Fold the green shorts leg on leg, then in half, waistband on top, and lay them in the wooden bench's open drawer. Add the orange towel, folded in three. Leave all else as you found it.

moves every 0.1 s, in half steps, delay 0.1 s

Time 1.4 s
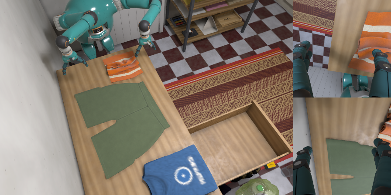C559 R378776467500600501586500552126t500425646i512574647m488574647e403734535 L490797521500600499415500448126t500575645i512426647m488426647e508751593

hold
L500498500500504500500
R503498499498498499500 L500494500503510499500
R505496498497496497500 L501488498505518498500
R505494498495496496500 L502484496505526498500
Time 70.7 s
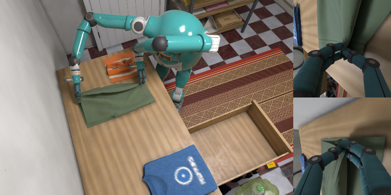C559 R378813436504567426468571563000t500494646i512505647m488505648e401743543 L482815466509568427468571563000t500509645i512496646m488495645e513724467

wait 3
Rt500526483 Lt500477487
R500498500t500517489i500489493m500485492 L500498500t500485491i500510494m500509495
R499496502t500499497i500504498m500502497 L499496502t500501498i500495499m500495500
Rt500486500i500515500m500514499 L499496502t500512501i500485501m500485502
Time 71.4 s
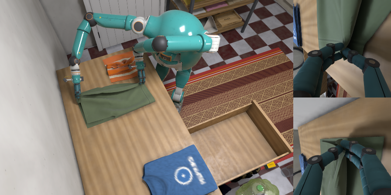C559 R378813436504567426468571563000t500494646i512505646m488505647e401743543 L482814465509568427468571563000t500509645i512496646m488495645e513724467

R498496504499500502500t500483501i500516501m500516500 L497496501t500514501i500483501m500484502
Rt500484501i500514501m500515501 L497496501502500501500t500513501i500485501m500487501
R499496502t500493500i500506500m500507500 L499496502t500505500i500494500m500495500
R497496501t500499500m500502500 L499496502t500501500i500499500
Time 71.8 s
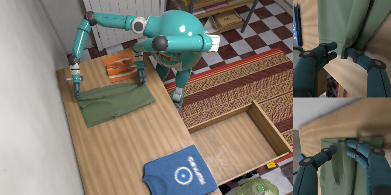C559 R378812437503567426467571563024t500479646i512520647m488519647e401742544 L482813466509568428468571563025t500522645i512480646m488480647e513723467

R497496501
R499498502 L498498499t500499500
L500498500
hold
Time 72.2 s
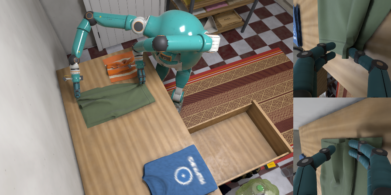C559 R378811437503567426467571563027t500477646i512521646m488522646e401742544 L482813466509569428468570563027t500523645i512479646m488479646e514723467

hold
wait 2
R494494513t500496500i500504500m500504500 L497494512t500505500i500495500m500495500
R488484525t500493500i500507500m500506500 L491486524t500507500i500493500m500493500
R488468536m500506500 L489472534m500494500
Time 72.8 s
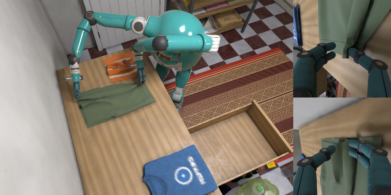C559 R377811438503567426467571563028t500477646i512522646m488522647e401741545 L482812467509569428468570563028t500523645i512478646m488478647e513722467

R491458538 L490460537499500502500
R502456525510498502500 L491458524508500506500
R508462510519498507500 L497462507519498507500
R510466502526498510500 L500464496525498507500
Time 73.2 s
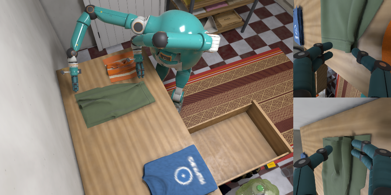C559 R376803445503569428466569565040t500471646i512528646m488528647e403733550 L479805474507571429466568565040t500529645i512472646m488472647e514719469

R512470499530498512500 L500466496529498509500
R512468499530500512500 L500464496530498512500
R514468498530500512500 L501464494530496512500
R516466494530498512500 L502462490531496510500
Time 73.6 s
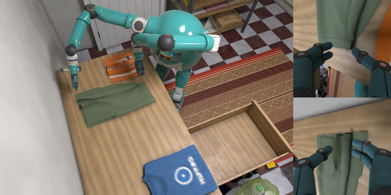C559 R378796446497583444460550577041t500471646i512528646m488528647e403732548 L479797474502584446461551577041t500529645i512472646m488472647e521712456

R517468492528498511500 L503462488531498510500
R515472491524500509500 L501468489524498509500
R511480494519500507500 L500478491517498506500
R506490496 L500488496
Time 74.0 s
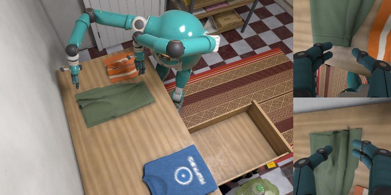C559 R381789445490592462456530585041t500471646i512528646m488528647e402734540 L479789472496594465456530585041t500529645i512472646m488472647e531709442

R503498499502500501500
L499500502500500500500
hold
Rt500496500i500504500m500504500 L499502497502500501500t500505500i500495500m500495500
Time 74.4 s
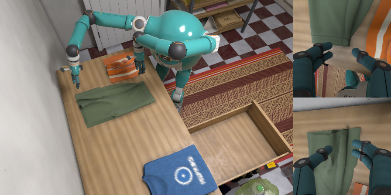C559 R382788445489593466456526586041t500471646i512528646m488528647e402735538 L479788472496595469456526586041t500529645i512472646m488472647e533709440

R505506498505500503500t500487500i500512500m500513500 L488506492506500501500t500513500i500487500m500487500
R511510494513500506500t500486500i500514500m500514500 L476510485513502501500t500514500i500486500m500486500
R517518488518500508500e499512460 L463514474521502503500
R519522487524500509500e500512447 L453518468526502505500e512540464
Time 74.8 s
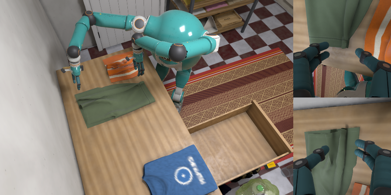C559 R383789444487595470455521587060t500461646i512537646m488538647e401736536 L477789470495596474456522587061t500540645i512462647m488462647e534711438

R524522487526500510500 L451522467530504507500e510546463
R523522488527500513500 L451522467530504507500
R520524489527500513500 L454522470528504506500
R518522489525500512500 L458518472528502506500
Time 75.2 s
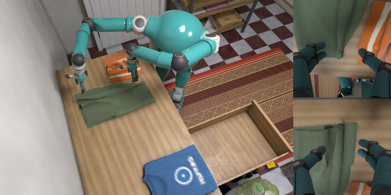C559 R387794442479597489454500589069t500456646i512543646m488542647e401739523 L466793463491599495458501591070t500544645i512458646m488458647e536722430

R516522490526500510500 L463520474530502507500
R516522490528500511500 L467522476530504507500
R513522491527500513500 L470522480528504506500
R511522494525502512500 L473522481528502506500
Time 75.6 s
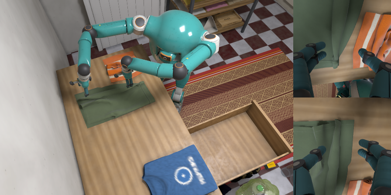C559 R391799440471595508455479587069t500456646i512543646m488542647e404743510 L457798458487598518461478589070t500544645i512457646m488457647e537734426

R509522495524502511500 L478522486528502506500
R504528495522500510500 L483528488523502506500
R501546498513500506500 L483544490514502504500
R500560500 L479558493
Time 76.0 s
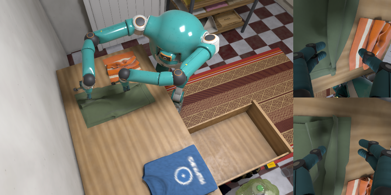C559 R392804439463589526458459581069t500456646i512543646m488542647e408747499 L453803455484591537464459584070t500544645i512457646m488457647e536746425

R499554502 L484554497
R499538502 L492538498
R501520498 L498520499
hold
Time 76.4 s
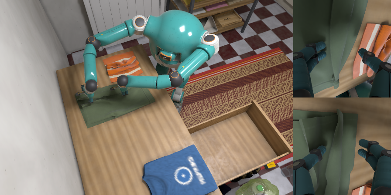C559 R392815440462589527459458581069t500456646i512543646m488542647e409752497 L449814454484590540464457583070t500544645i512457646m488457647e533753428

R500500500
hold
hold
R498500504 L497500503
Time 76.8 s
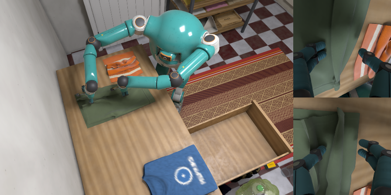C559 R392816439462589527459458581069t500456646i512543646m488542647e409753497 L449815454483590539464457583070t500544645i512457646m488457647e533754428

R495500506 L494500508
R492500512 L493500515
R491500516 L492500516
R491500516 L492500518
